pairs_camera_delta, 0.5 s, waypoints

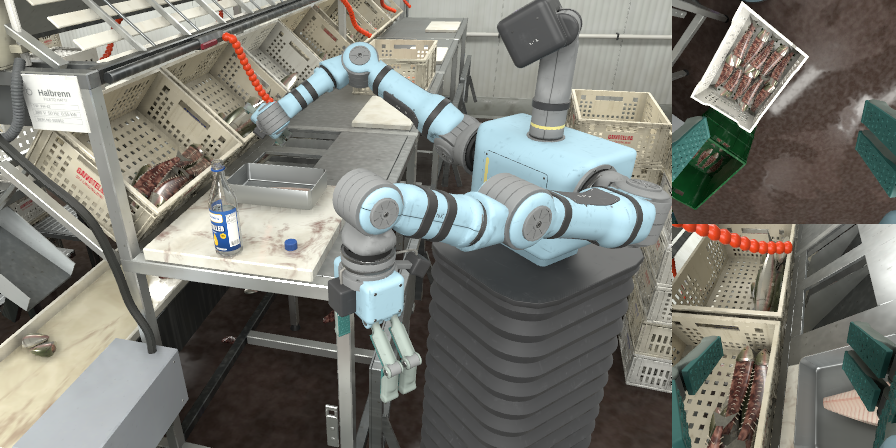R -193 -273 1484, -21 -12 97, 75 62 24, 103. L 42 179 705, 3 88 48, 49 40 -77, 120. Camera 708, -3 -88 -48

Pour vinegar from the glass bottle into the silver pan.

R: position x=-49 y=-13 z=-102 rotation rx=+24.8 ry=-21.4 rz=-16.0 grip=+6 | L: rotation rx=+0.1 ry=+0.0 rz=+0.0
